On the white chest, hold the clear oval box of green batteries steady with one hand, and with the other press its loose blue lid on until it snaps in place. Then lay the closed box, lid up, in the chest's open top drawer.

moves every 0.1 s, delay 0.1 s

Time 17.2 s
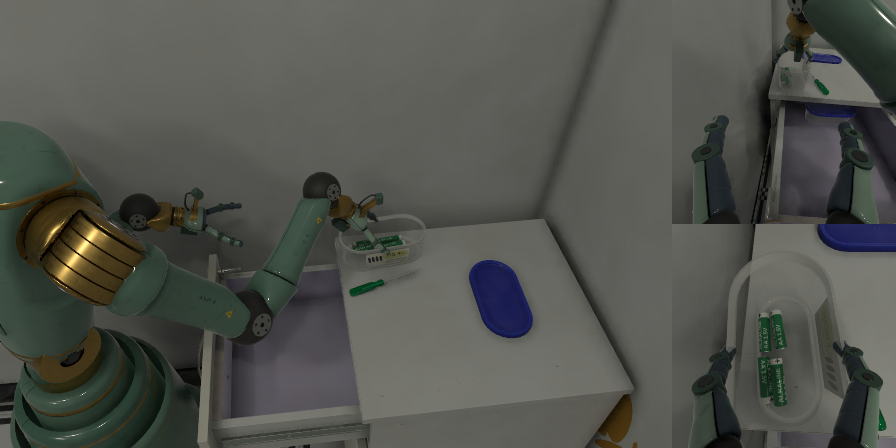C545 R519696436564576512518500402078t500455597i500544596e461685380 L452684432594531513514500401083t500550596i500451597e358698407

R499502500t500508502i500487502
R499501500t500499500i500501500
R499500499t500497500i500503501
R499499499t500495499i500504501 L499499499
R499496499t500490495i500509497
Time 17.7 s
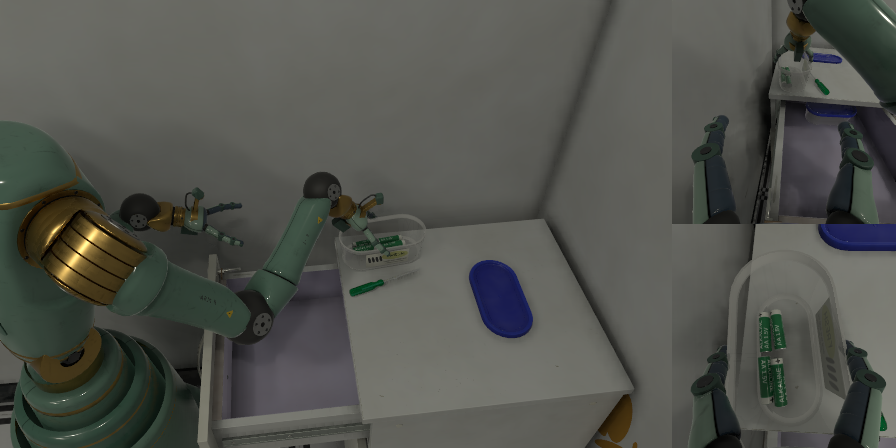C545 R519696436563577512518500402083t500452597i500549596e461685380 L452684432594531513514500401083t500550596i500451597e358698407

R499489499t500489494i500508497
R500483498t500495497i500506497
R505477493500500499500i500501499
R512475486500500498500t500502501e514491493
R522482475499500496500t500502501
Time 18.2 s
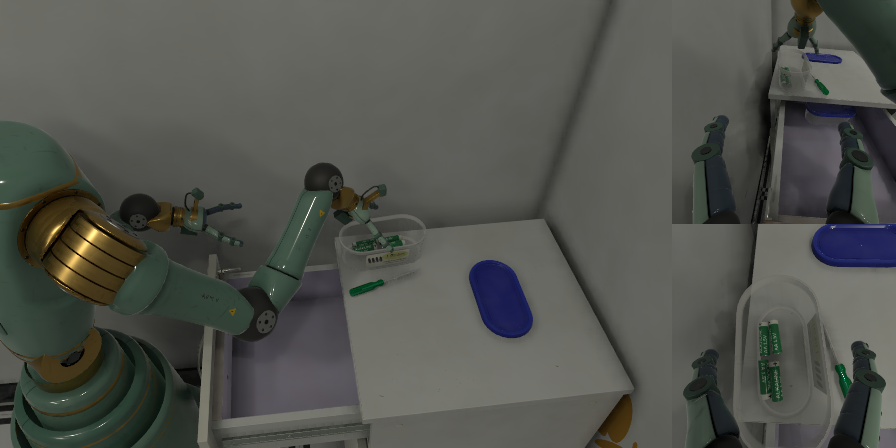C545 R520689434564576512518500402083t500443592i500556593e463684381 L452684432594531513514500401083t500550596i500451597e358698407

R530493466498499494500
R533499463498499494500
R534500462499500494500
R534499462499500494500e509494473
R533500462498499494500e509492474
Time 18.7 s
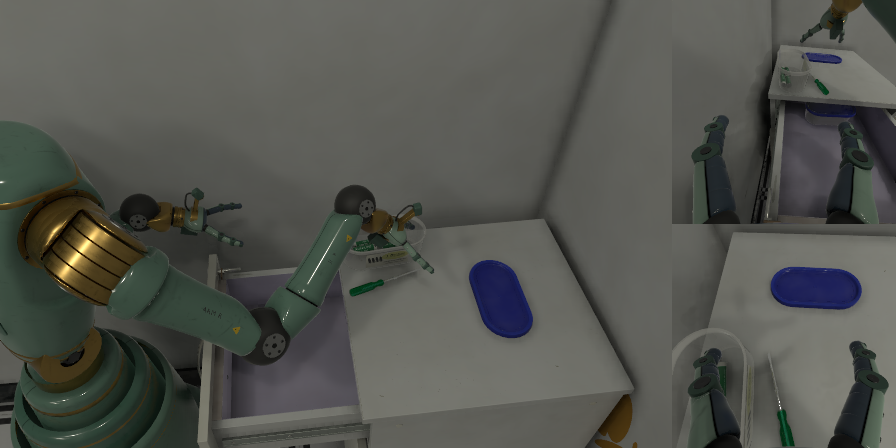C545 R537686416571570510519495402083t500445593i500555593e469681369 L452684432594531513514500401083t500550596i500451597e358698407

R533500463498499494500e508491477
R533499463499499494500
R533499463499499494500
R533500463498500494500
R533501463498500494500
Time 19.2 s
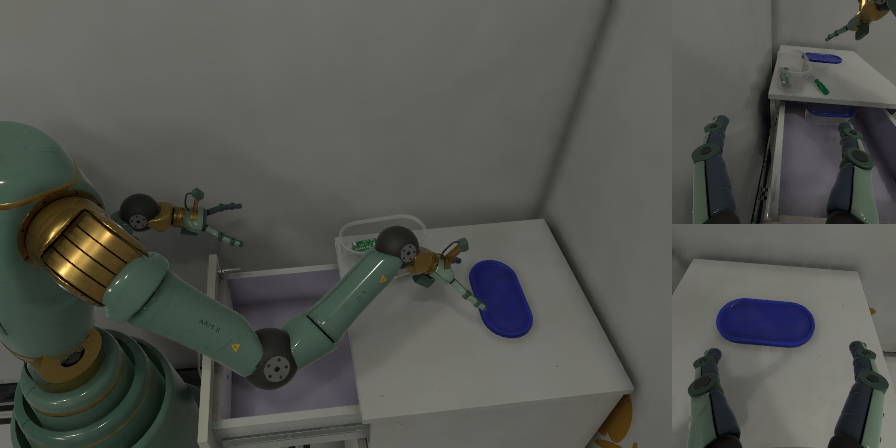C545 R556686396578562510520490402083t500445593i500555593e473677356 L452684432594531513514500401083t500550596i500451597e358698407

R532503465499499494500
R527511471499499495500
R521520480499500496500
R514525490
R508527497
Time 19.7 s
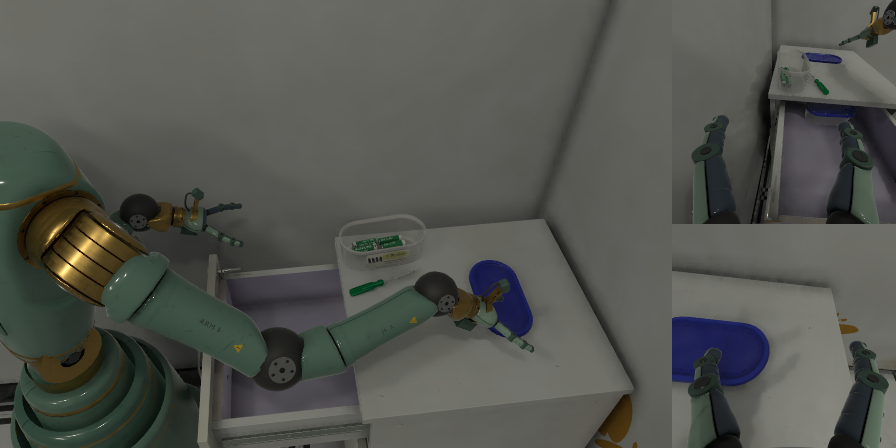C545 R571693381583555509519486403083t500445593i500555593e476672354 L452684432594531513514500401083t500550596i500451597e357698407

R504524500
R502519500
R500510500
hold
hold
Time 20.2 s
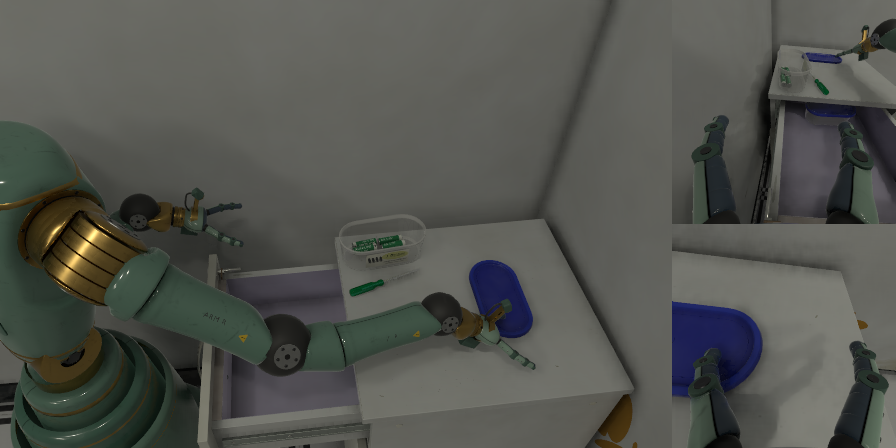C545 R573703381583555509519486403083t500445593i500555593e477672359 L452684432594531513514500401083t500550596i500451597e357698407

hold
R499500500500500501500
R499501500499500503500
R499502500499500503500
R498503500
R498504500
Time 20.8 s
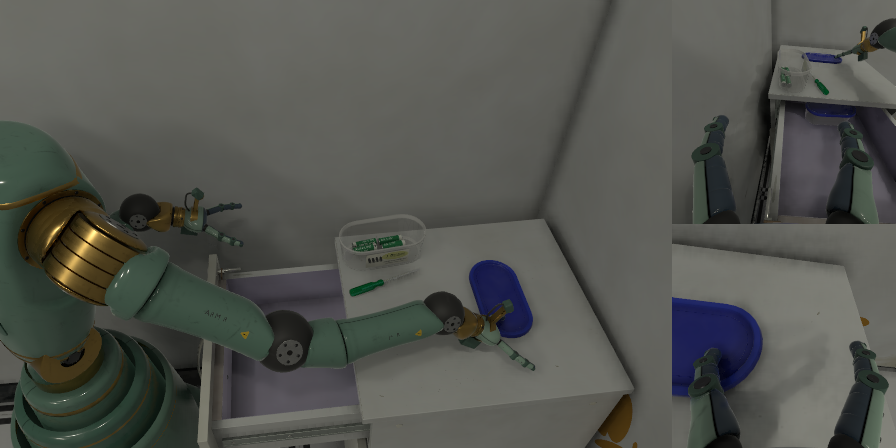C545 R573704381581558508520486403083t500445593i500555593e478671360 L452684432594531513514500401083t500550596i500451597e357698407

R498503500
R499503500
R499503500
R498505500
R498498500
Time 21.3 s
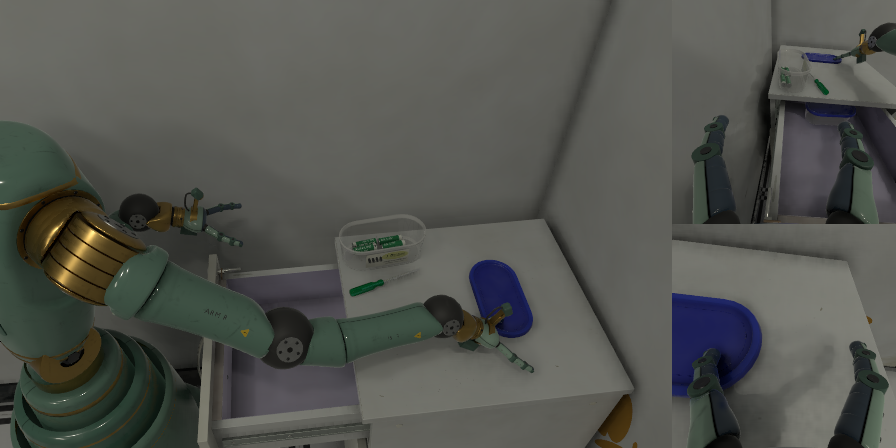C545 R573706381581558509520487403083t500444593i500555593e478670361 L452684432594531513514500401083t500550596i500451597e357698407

hold
R499498499
hold
hold
hold
R494498497499499501500
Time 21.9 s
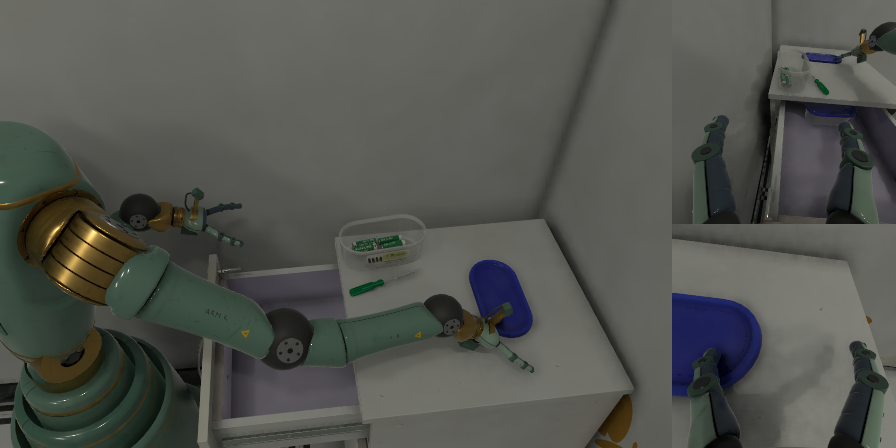C545 R573706381581558508520486403083t500444593i500555593e478671361 L452684432594531513514500401083t500550596i500451597e358698407

R489498495499497503500
R483498493499495504500
R479498492499494505500
R475498493498493507500
R473498495498493507500
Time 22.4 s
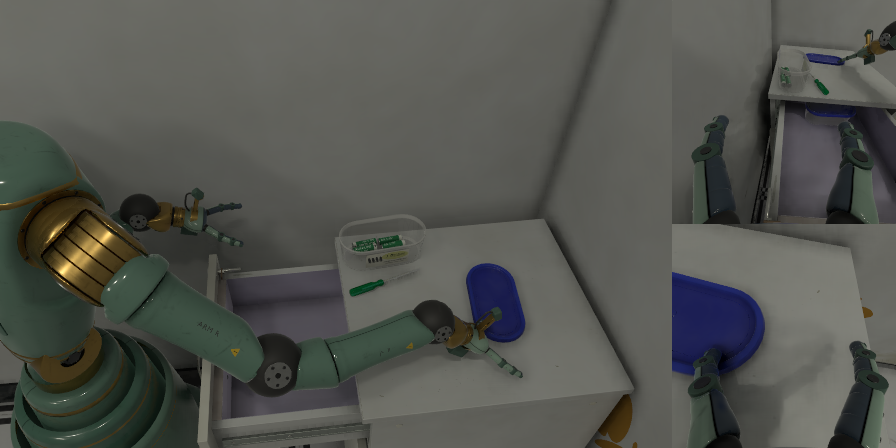C545 R566706378576564513528486405083t500445593i500555593e474674352 L452684432594531513514500401083t500550596i500451597e357698407

R471498497497492507500
R471498499497492507500
R472498501497493507500
R473498504497493506500
R475498505497493506500
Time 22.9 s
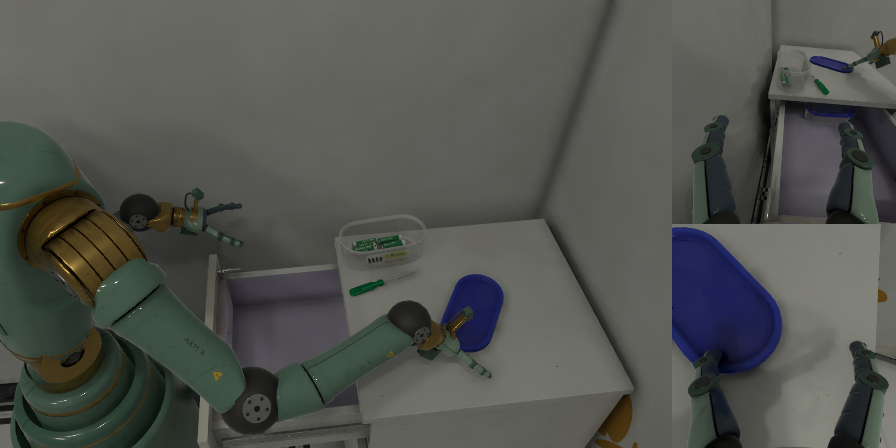C545 R551705378565574519543486411083t500445593i500555593e468675340 L452684432594531513514500401083t500550596i500451597e358698407

R477499506497493506500e497496489
R481499506498495505500
R486497505498496503500
R492487503
R497477501
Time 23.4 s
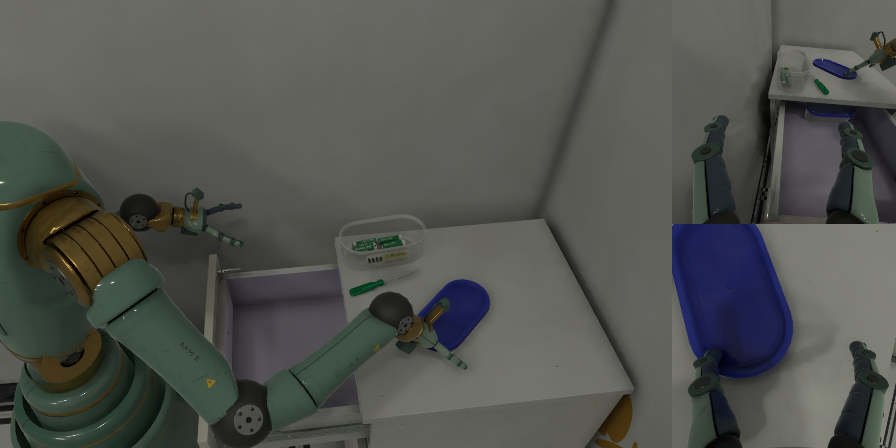C545 R541705381556580521552486416083t500445593i500555593e466674335 L452684432594531513514500401083t500550596i500451597e358698407

R499482500
R499492500
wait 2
R499499500
hold
Le498502511
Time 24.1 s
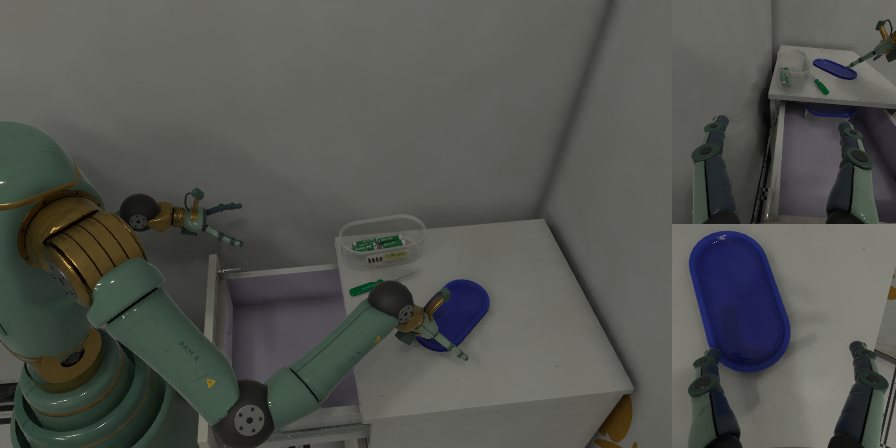C545 R541699381556580521552486416083t500445593i500555593e467672334 L452684432594531513514500401083t500550596i500451597e358698407

Le494503530
Le493502544
L499499500e494500548
Le497496548
Le499493548
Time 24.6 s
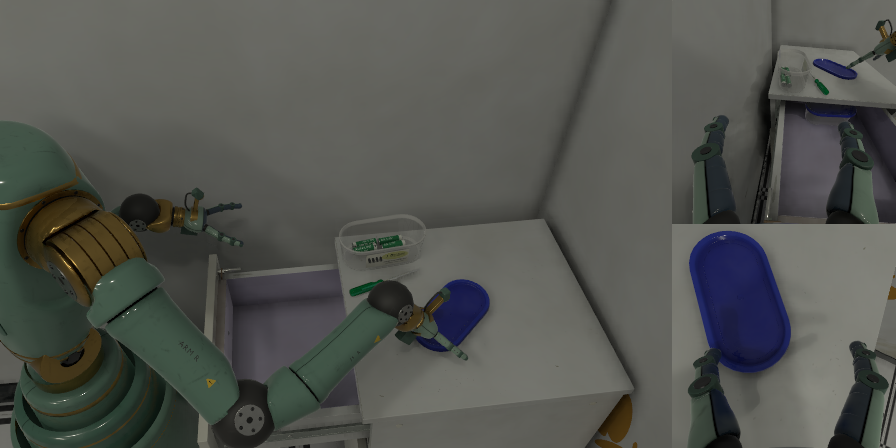C545 R541699381556580521552486416083t500445593i500555593e467673334 L452684432594531513514500401083t500550596i500451597e355699423

Le502489547
Le504486546
L499499500e507483545
L499501501499500500500
hold
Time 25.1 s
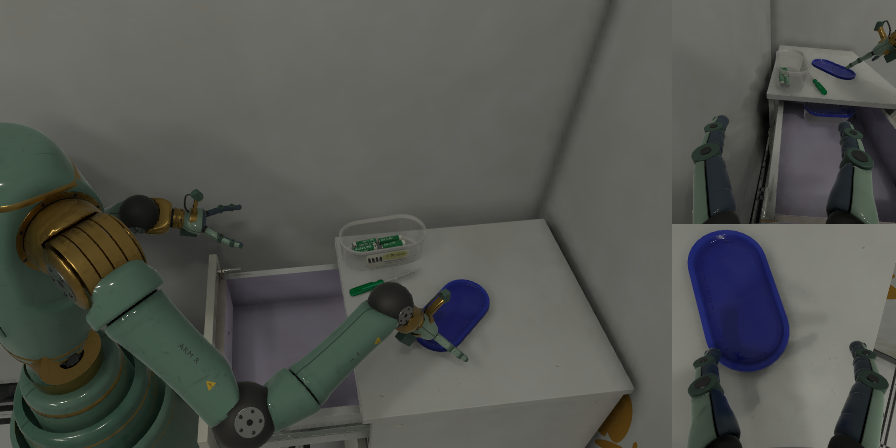C545 R541699380556580522552486416083t500445593i500555593e467673334 L452684431594531513514499401083t500550596i500451597e355696438

hold
hold
hold
hold
Le501502492
hold
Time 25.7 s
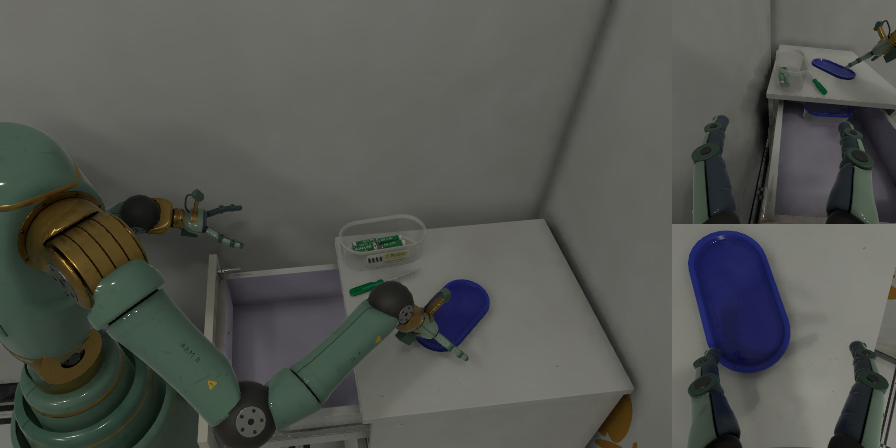C545 R541699381556580521552486416083t500445593i500555593e467673334 L452684431594531513514499401083t500550596i500451597e354696438

Le502503490
hold
L500499499
R499499500
hold
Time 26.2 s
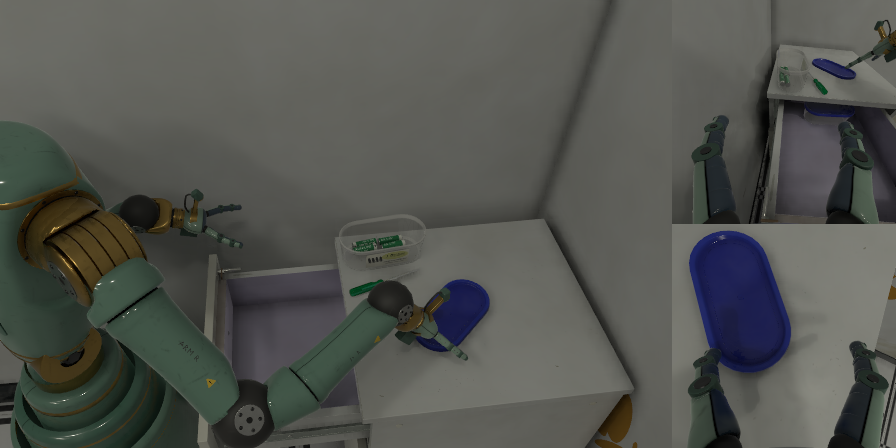C545 R541699381556580521552486416083t500445593i500555593e467673334 L452684431594531513514499401083t500550596i500451597e354697434

hold
L503501501500499500500
L511505504499498499500e510500500
L519509507499496498500e516500501
L527512508499495498500e523500500
L534514508499494498500e529499500
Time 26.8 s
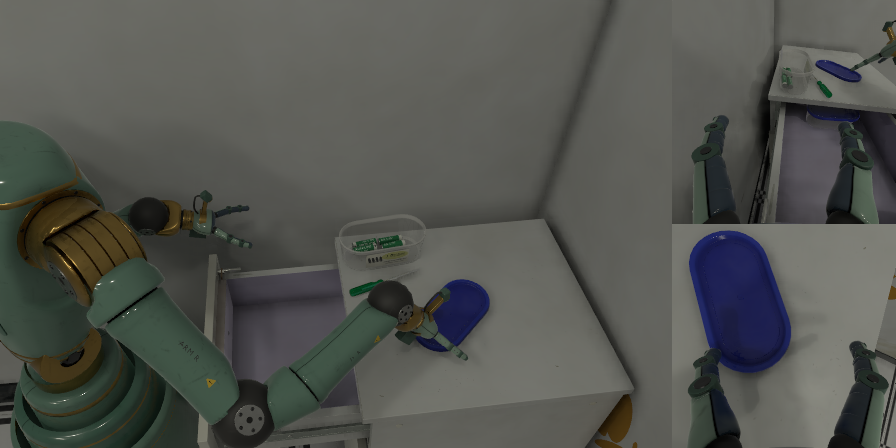C545 R541699381556580521552486416083t500445593i500555593e467673334 L457687433594530516517498402083t500550596i500451597e358697434

R499498499 L539514508500495497500e534497499
L542515507500496497500e537495499
L543515504500497497500e539492498
R499499500 L543513500501498497500e539489497
L540511497502500498500e538487497
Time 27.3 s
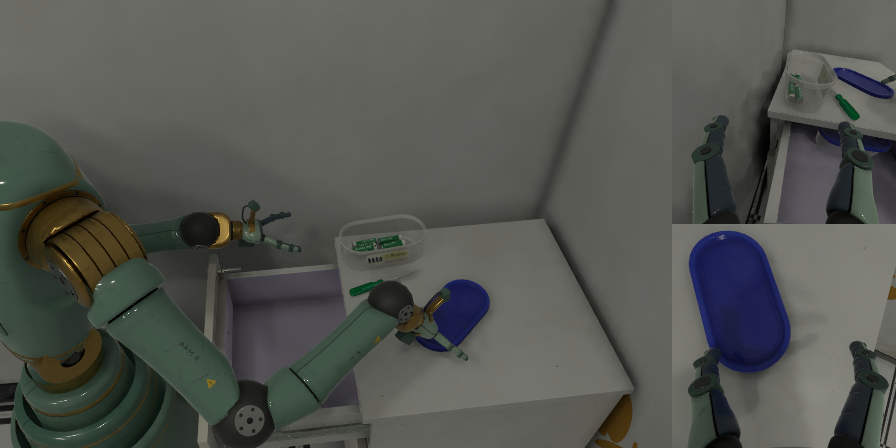C545 R541699381556580521552486416083t500445593i500555593e467673333 L478695436594526524525496403083t500550596i500451597e376695433

L536510495502501498500e535486496
L532508493502502499500e532485496
L526506492502503500500e527486496
L519505493501503500500e521488496
L513503494501503500500e516490497
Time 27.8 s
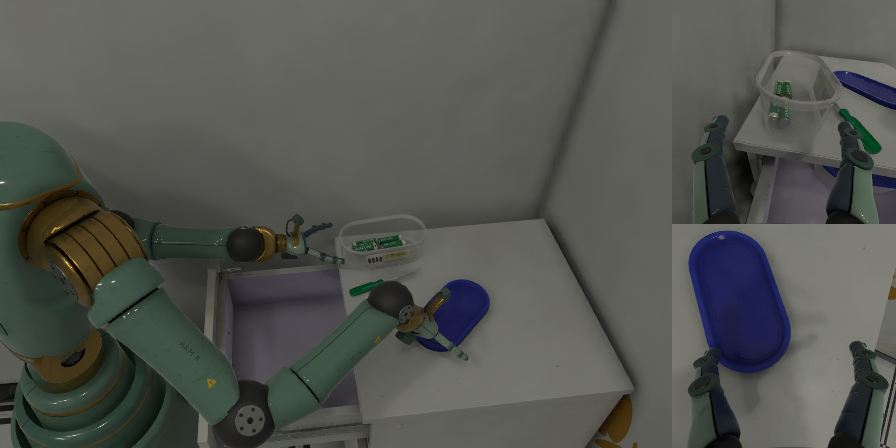C545 R541699381556580521552486416083t500445593i500555593e467673334 L497700434595523522523499403083t500550596i500451597e393688431

L507501496e510493498
L502500498
hold
hold
R503500508501496502500t500496497i500504497 L502499501
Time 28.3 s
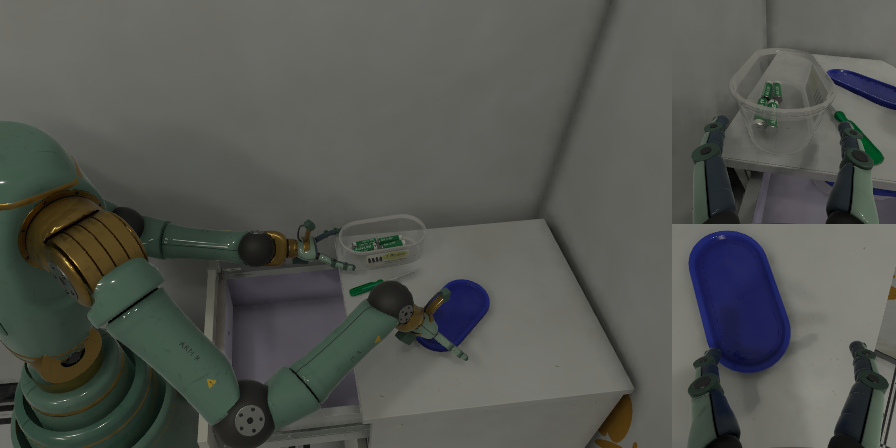C545 R541699381556580521552486416083t500445593i500555593e467673334 L501701432595523520521500402083t500550596i500451597e398685430

R507501518502492504500t500492495i500508495 L505499501
R512502528503488507500t500492495 L507500502
R515504534504485508500 L507500502
R514508531504486508500 L507500502
R509513524503489506500 L506499501
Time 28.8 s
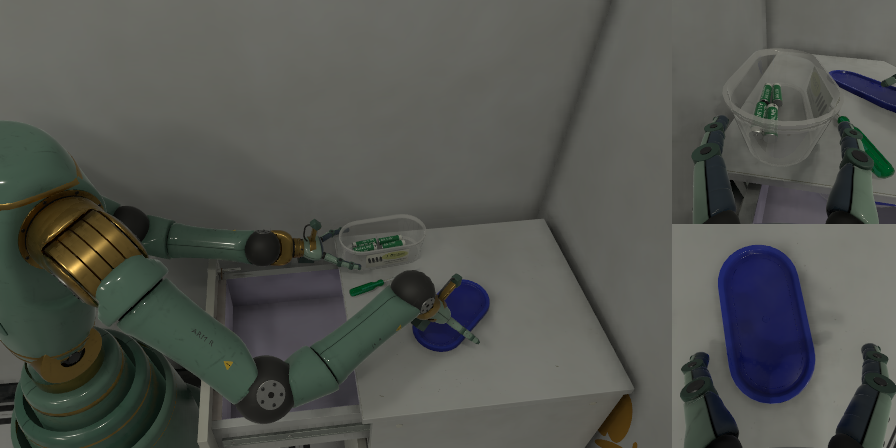C545 R546701392544583533566494425083t500437588i500563589e474671344 L505702433595523520521500402083t500550596i500451597e401683428

R504515514501494503500 L505499501
R500514505 L504499501
R499508500 L502499501e506494502
R498503499
hold
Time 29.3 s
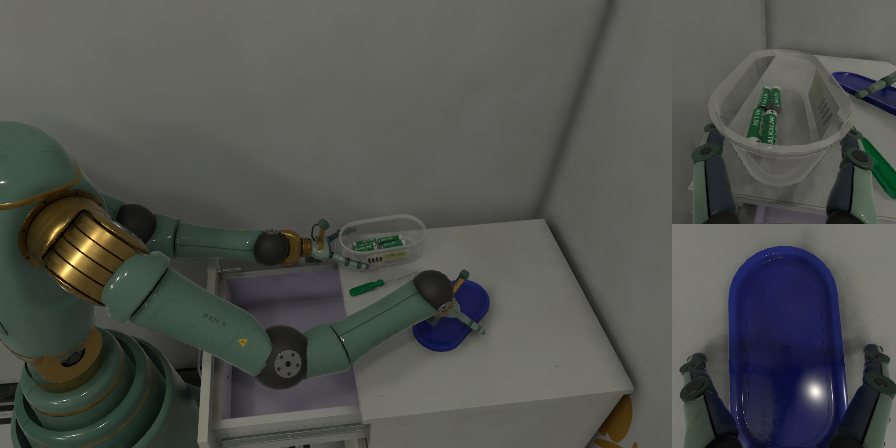C545 R549708399536585539574500433083t500436588i500563588e477670353 L508702433595522520521500402083t500550596i500451597e404680427

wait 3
L498498499
R499498499
L498498500
hold
hold
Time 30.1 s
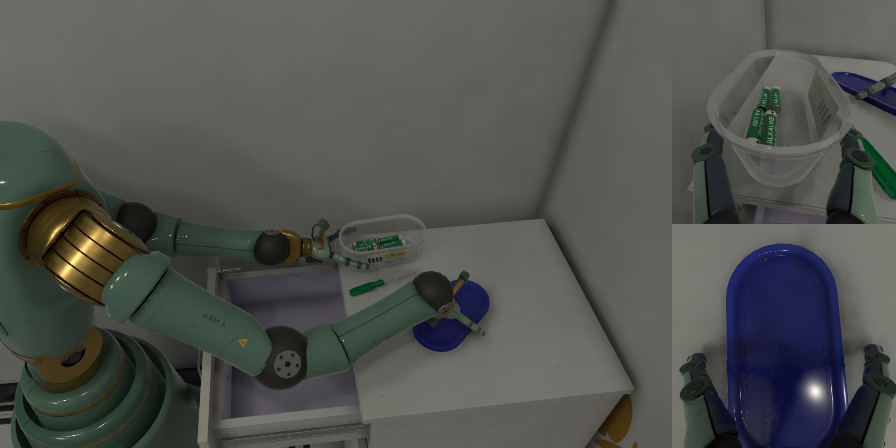C545 R549708398536585539574500432083t500436588i500563588e477670353 L508702433595523520521500402083t500550596i500451597e404680427

hold
Rt500510506i500491506 Lt500491500i500512500
Lt500488500
Rt500513508i500490506 Lt500489500i500511500
Rt500512505i500486505 Lt500493501i500505501
Rt500510503i500486504 Lt500489503i500521503
Rt500509501i500489502 Lt500480503i500536500
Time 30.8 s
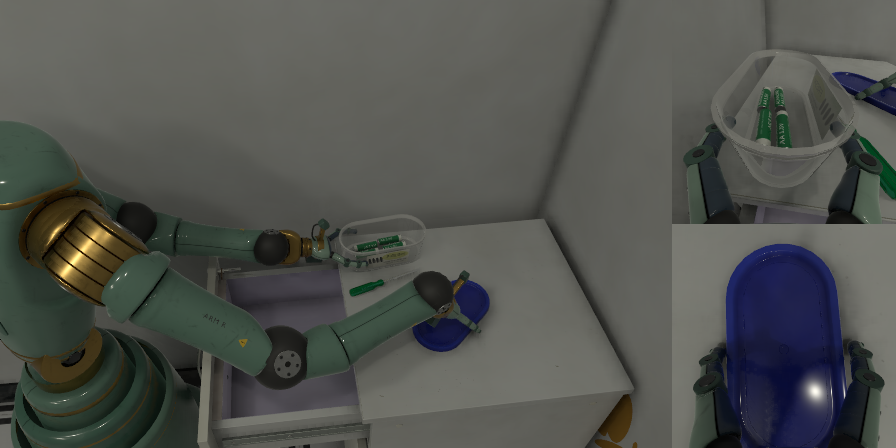C545 R549708398536585539574500432083t500449595i500552595e477670353 L508702433595523520521500402075t500543596i500457596e404680427

Rt500505501i500492503 Lt500477502i500540498
Rt500509504i500476505 Lt500474500i500539494
Rt500519505i500462502 Lt500472499i500538494
Rt500522504i500457500
Rt500527504i500457497
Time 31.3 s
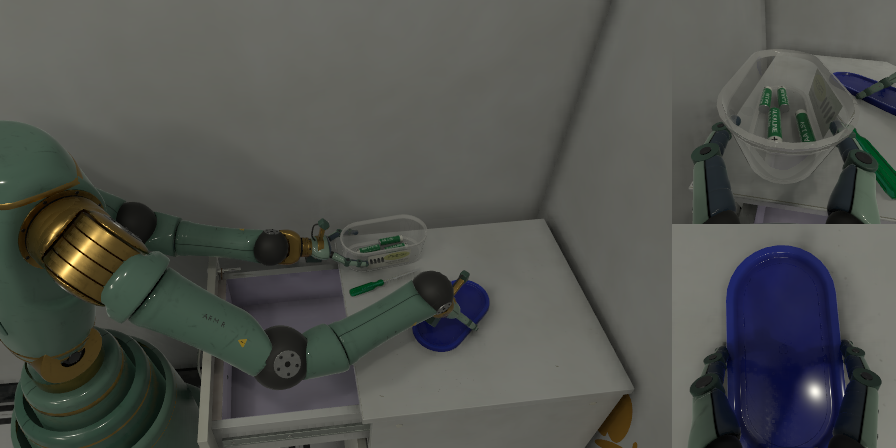C545 R549708398536585539574500432083t500451596i500547597e477670353 L508702433595523520521500402072t500543597i500460598e404680427

hold
hold
R497489502
R495477504500502500500
R494464505500503500500
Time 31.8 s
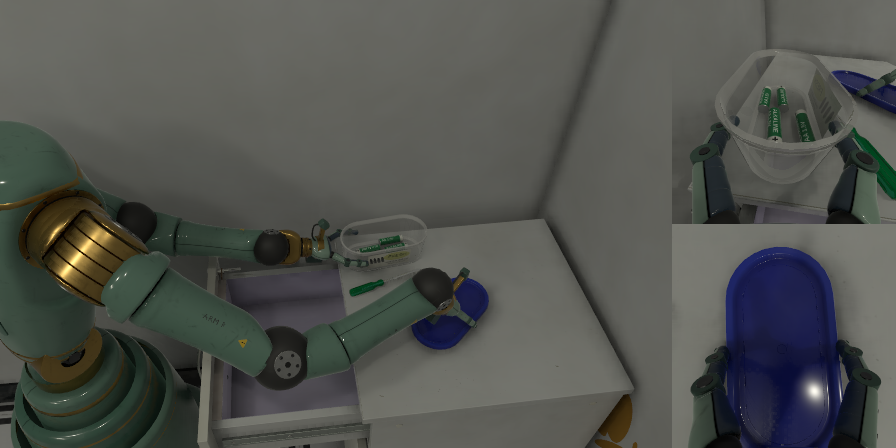C545 R549705399536585539573500432083t500451596i500545597e477670353 L508702433595523520521500402072t500542597i500459598e404680427

R491456508500505500500
R484460519500509500500
R475471529500513500500
R469485536500515500500
R467495539500517500500
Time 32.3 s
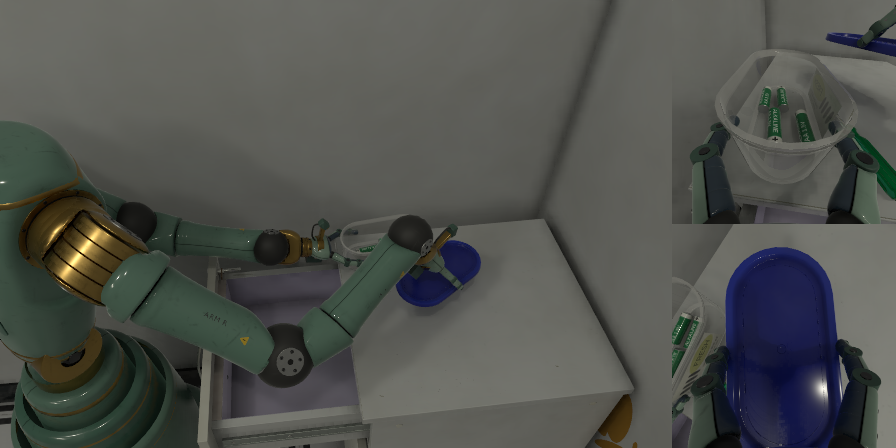C545 R541688409542585532561500421083t500451596i500545597e478669353 L508702433595523520521500402072t500542597i500459598e404680427

R467500539500517500500
R469501537500517500500t500529504i500460497
R471502534500517500500
R473503531500516499500e493506532
R478502525500513499500
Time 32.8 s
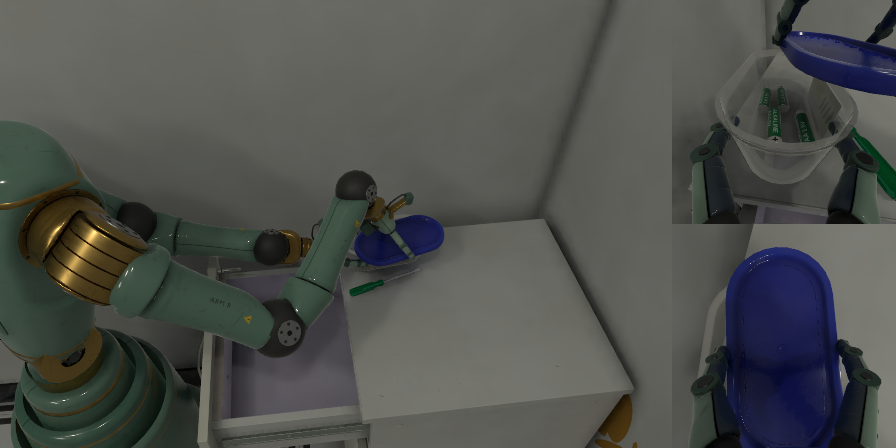C545 R525689428549585518534500406083t500451596i500545597e474675368 L508702433595523520521500402072t500542597i500459598e404680427

R484500519500510500500
R490500510
hold
hold
R499499500
hold
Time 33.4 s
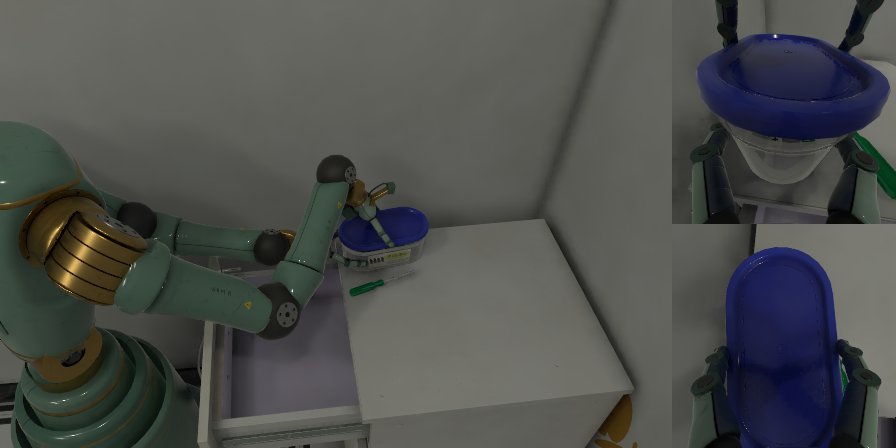C545 R520690435551585512523500403083t500451596i500545597e472676377 L508702433595523520521500402072t500542597i500459598e404680427

R499501500500502499500
R499504500500503499500
R499505500500503499500
R499505500
R499504500500501500500
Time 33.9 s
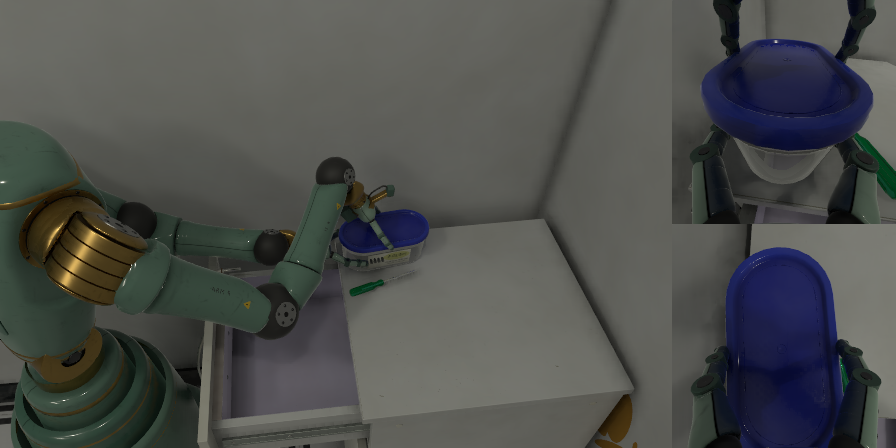C545 R520692435553584510519500402083t500451596i500545597e471677377 L508702433595523520521500402072t500542597i500459598e404680427

R499503500
R499503500
R499504500
hold
hold
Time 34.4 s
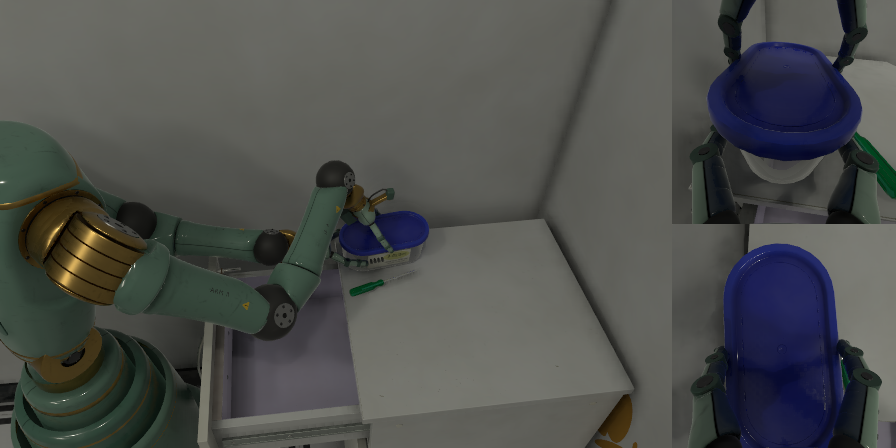C545 R520693435553584510519500402083t500450596i500546596e471678377 L508702433595523520521500402072t500542597i500459598e404680427

hold
R499501500
R500500500
R500500500499499500500
R500501500
R500502500
hold
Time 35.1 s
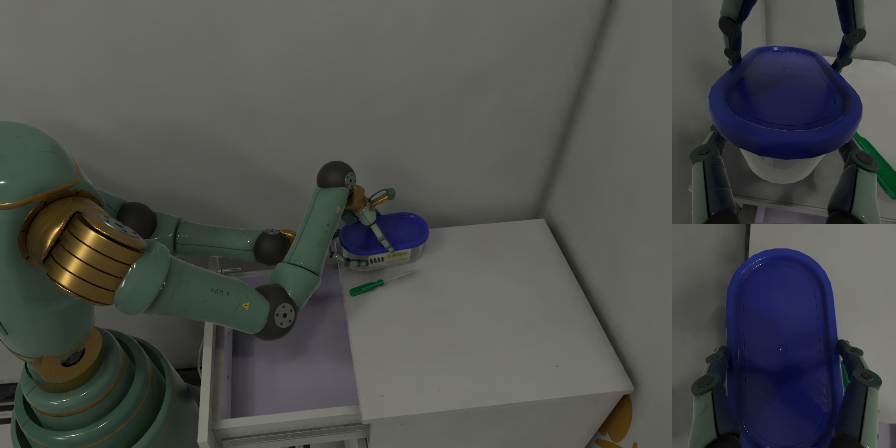C545 R520694435552584511520500402083t500451596i500545596e471678377 L508702433595523520521500402072t500542597i500459598e405680427

hold
Rt500543500i500444487
R499501500t500552496i500436476
R499502500t500554495i500435474
R499503500
R499505499
R499507499
R500508499
R500509500
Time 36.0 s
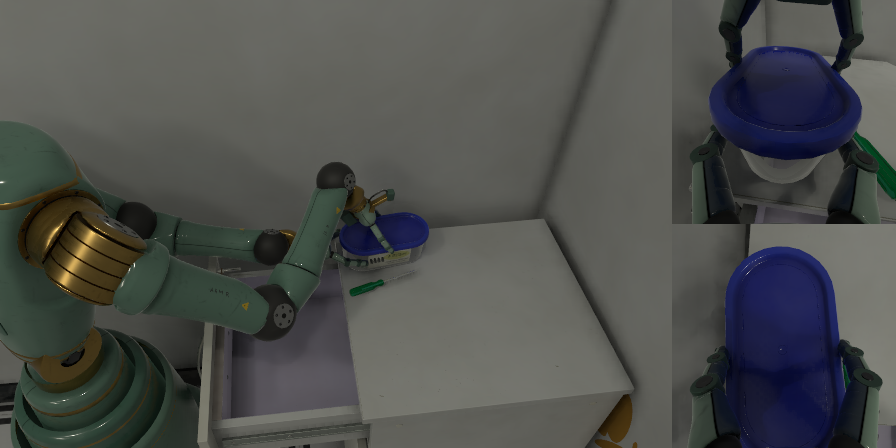C545 R520694435553584511520500402083t500451596i500546596e470678377 L508702433595523520521500402072t500542597i500459598e405680427

hold
R499508499t500551496i500433471
hold
hold
R499499500500500500500
hold
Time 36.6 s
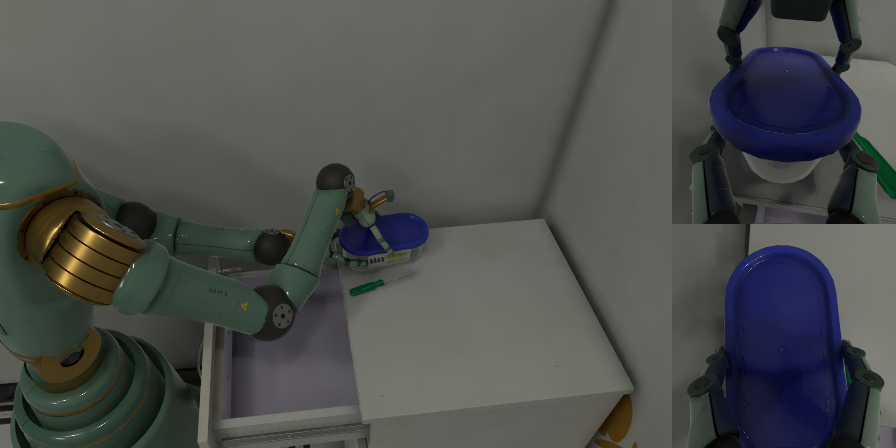C545 R520695435553584511520500402083t500451596i500546596e470678377 L508702433595523520521500402072t500542597i500459598e405680427

hold
hold
R499499500
hold
hold
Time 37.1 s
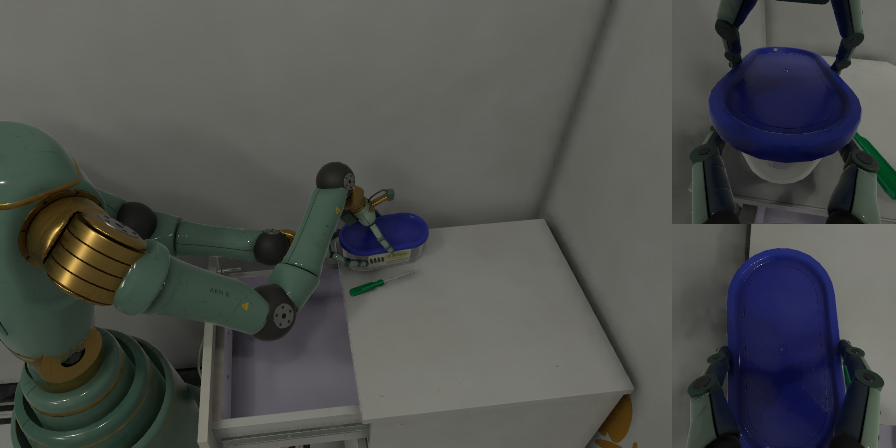C545 R520694435553584511520500402083t500452596i500546596e470678377 L508702433595523520521500402072t500542597i500459598e405680427

hold
R499499500
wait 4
R499505499t500529503i500454495 L497498499t500486501i500523500
R500509499499500500500t500503501i500493502 Lt500499500i500502500
R500508499t500498500i500502500 L496498499t500502500i500498500
Rt500497500i500504500 L494499499t500504500i500496501
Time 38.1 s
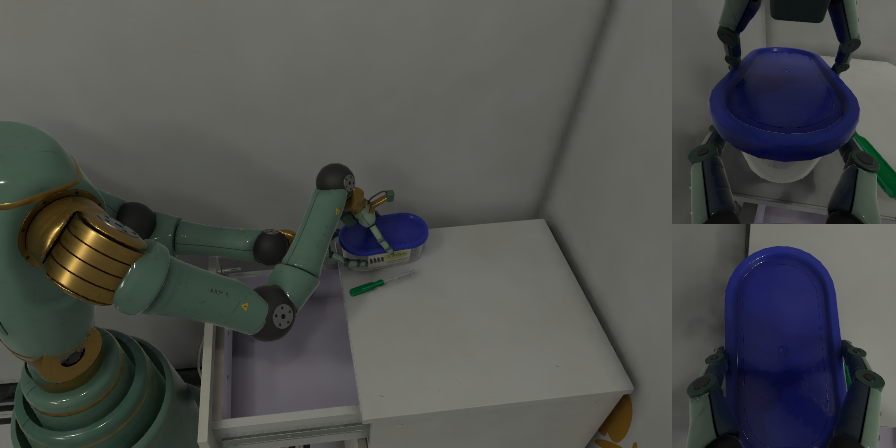C545 R520695435553584511520500402083t500450595i500548595e470678377 L507702433595523520521500402074t500542597i500458597e404680427

Rt500497499i500505499 L492499499t500508499i500495500
R499500499t500499500 L492498498i500495500
Rt500502501i500501500 L494498499t500504499
Rt500504502i500499501
hold
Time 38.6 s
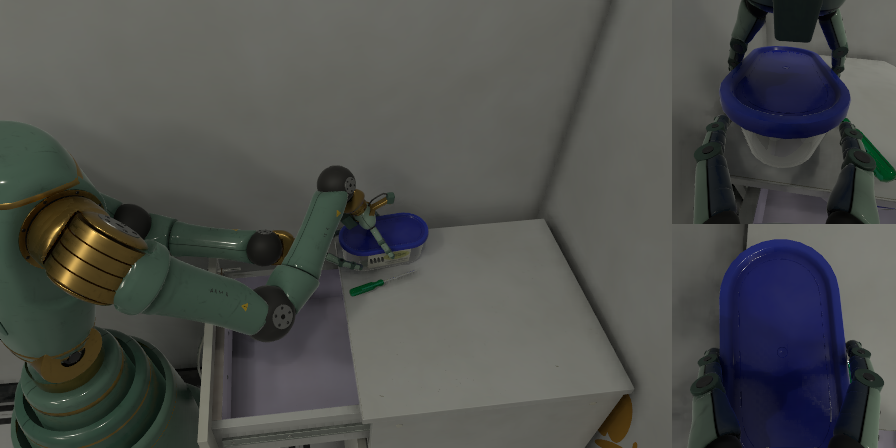C545 R520696435553584510520500402083t500445594i500553595e470678377 L505702432595523520521500402083t500550596i500451597e401683429

Rt500505502
Ri500496502 L498499500t500499500
Rt500503501i500487501 L490499498
Rt500510504i500485505 L480499496
Rt500523506i500469505 L469497494501500498500
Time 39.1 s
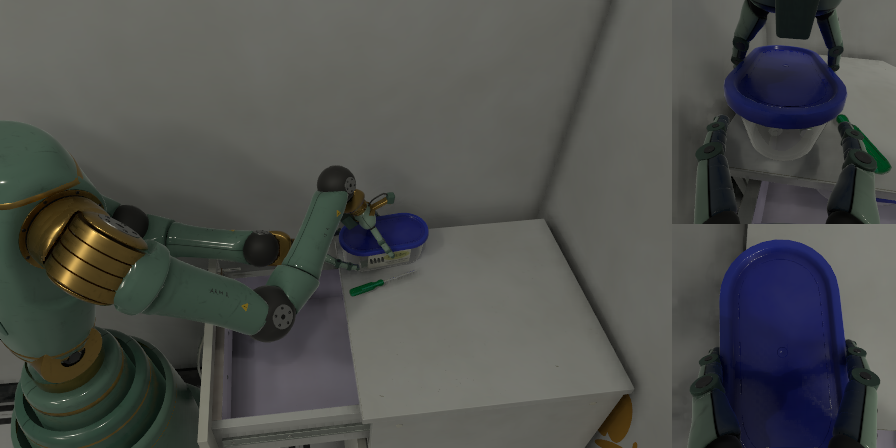C545 R521696435553584510520500402083t500447594i500548596e470678377 L502702432595523520521500402083t500549596i500451597e400684429

Rt500536505i500454500 L462493492501500495500
Rt500535504i500452498 L459488490502500490500
R499500499t500536503i500450497 L460483491503500485500
R499492498t500535503 L466483493503500486500e464516472
R497481495500499500500 L474487495503500489500e474510470
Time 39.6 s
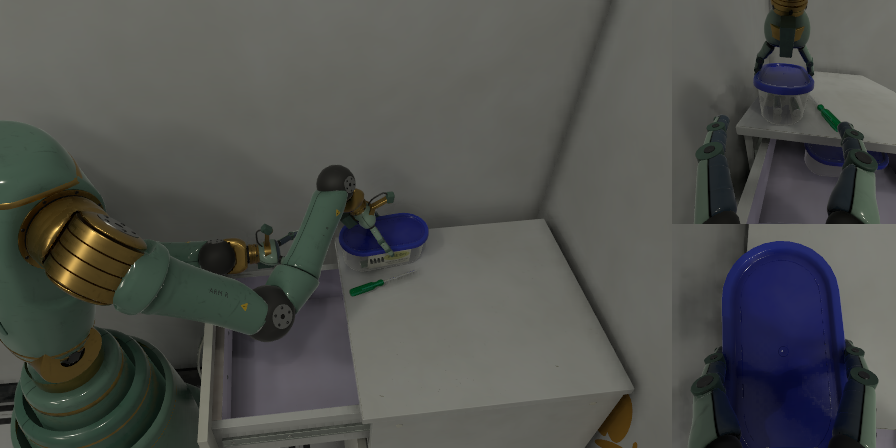C545 R520695435553584510520500402083t500451596i500548597e470678377 L483696428598506520520500402083t500549596i500451597e380695427

R493476487500493500500 L485492497e486504479
R488479477500485500500 Le496501492
R485487470500479500500
R483494466500476500500 L499500500500500499500
R483497465500475500500
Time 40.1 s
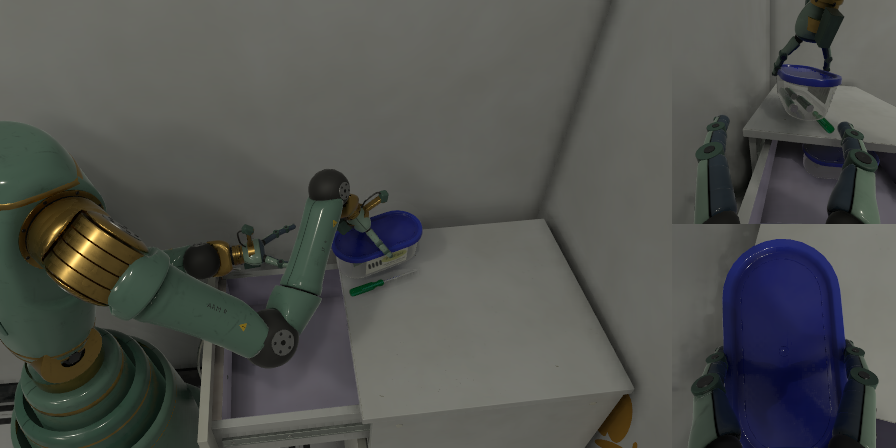C545 R515687425549584522542500409083t500451596i500548597e472678366 L478693427598499520520500402083t500549596i500451597e372698419

R483498466500474500500
R482499466500474500500e492490448
R481499466500475500500
R478499467500475500500
R474498469500475500500
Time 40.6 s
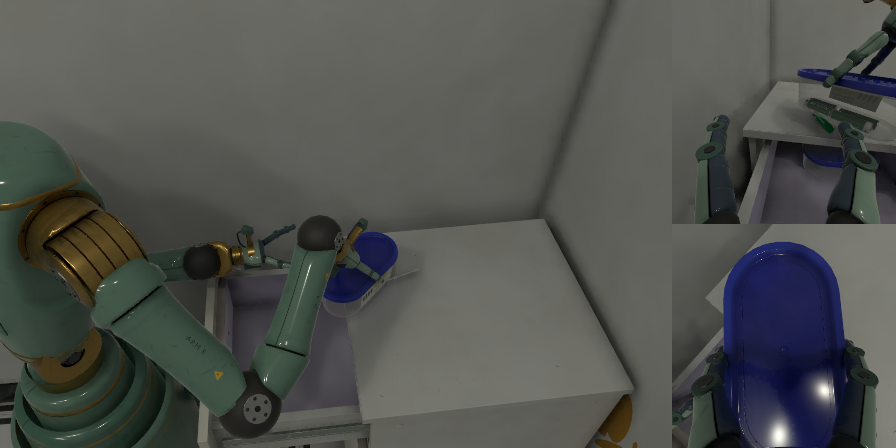C545 R506687407533584542579499439083t500451596i500548597e467675338 L478694427598498520520500402083t500549596i500451597e372698418

R469498470500475500500
R465499471500474500500
R462503472500475500500
R461508474500476500500
R465519478500479500500
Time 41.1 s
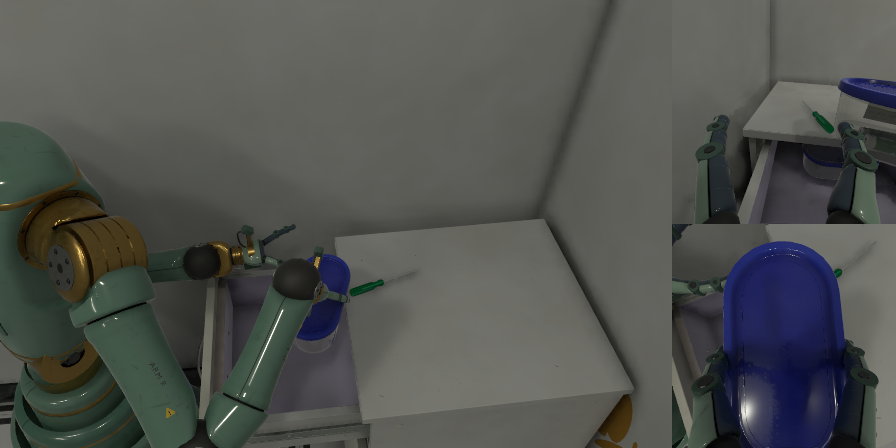C545 R488688392511584553598499481083t500451596i500548597e453673320 L478694427598498520520500402083t500549596i500451597e372698418

R472531482500483501500
R482540488500489501500
R490544494500494500500
R495546498
R498545499
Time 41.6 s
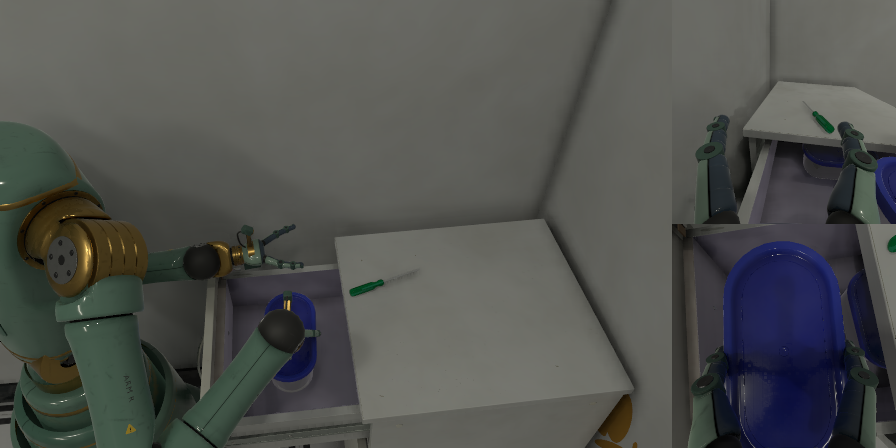C545 R477707385498584554600500504083t500451596i500548597e437675314 L478694427598498520520500402083t500549596i500451597e373698418

R499542500
R498538500
R499529500
R499519500
R499512500t500533503i500448497
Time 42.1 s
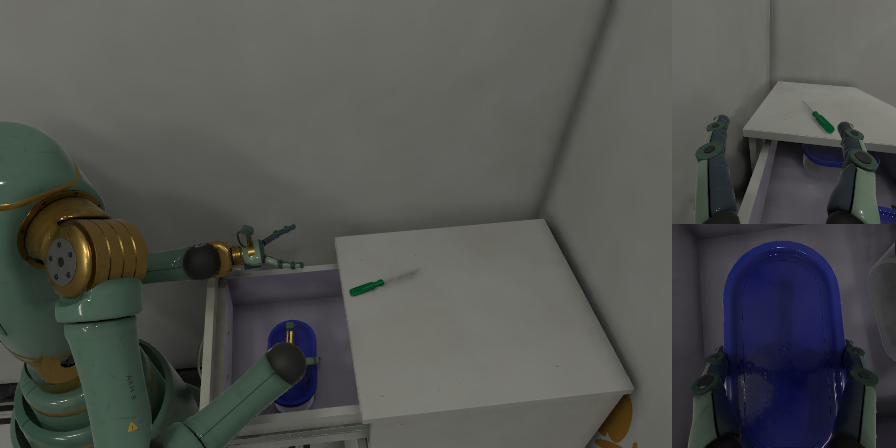C545 R477727385498584554600500504083t500451596i500548597e433680318 L478694427598498520520500402083t500549596i500451597e373698418

R499509500
R500505499
hold
hold
hold
